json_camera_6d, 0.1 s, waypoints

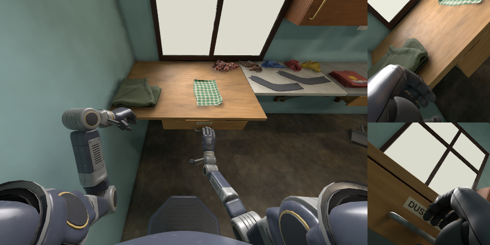R 132 66 802, 0 -50 87, 0 -87 -50, 37, tips 15 21 125, 21 73 126, 4 73 125, -13 73 121, -28 75 109. L -252 14 593, 2 55 84, -26 81 -52, 21, tips 15 -29 124, 21 -65 126, 4 -65 125, -12 -65 121, -28 -67 109. Base. Head 0 52. Camera 1347, 0 -62 -79
{"right": {"position": [0.132, 0.066, 0.802], "rotation": [-1.000, 0.003, 0.000, -0.003, -0.867, -0.499], "gripper": 0.037, "thumb": [0.015, 0.021, 0.125], "index": [0.021, 0.073, 0.126], "middle": [0.004, 0.073, 0.125], "ring": [-0.013, 0.073, 0.121], "little": [-0.028, 0.075, 0.109]}, "left": {"position": [-0.252, 0.014, 0.593], "rotation": [0.966, 0.204, -0.158, -0.257, 0.812, -0.524], "gripper": 0.021, "thumb": [0.015, -0.029, 0.124], "index": [0.021, -0.065, 0.126], "middle": [0.004, -0.065, 0.125], "ring": [-0.012, -0.065, 0.121], "little": [-0.028, -0.067, 0.109]}, "base": [0.000, 0.000, 0.000], "head": [0.001, 0.906]}

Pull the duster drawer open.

{"right": {"position": [0.132, 0.055, 0.822], "rotation": [-1.000, 0.002, 0.000, -0.002, -0.869, -0.495], "gripper": 0.037, "thumb": [0.015, 0.020, 0.125], "index": [0.021, 0.073, 0.126], "middle": [0.004, 0.073, 0.125], "ring": [-0.013, 0.073, 0.121], "little": [-0.028, 0.076, 0.109]}, "left": {"position": [-0.252, 0.014, 0.593], "rotation": [0.966, 0.207, -0.157, -0.259, 0.809, -0.528], "gripper": 0.021, "thumb": [0.015, -0.029, 0.124], "index": [0.021, -0.065, 0.126], "middle": [0.004, -0.065, 0.125], "ring": [-0.012, -0.065, 0.121], "little": [-0.028, -0.067, 0.110]}, "base": [0.000, 0.000, 0.000], "head": [0.006, 0.911]}
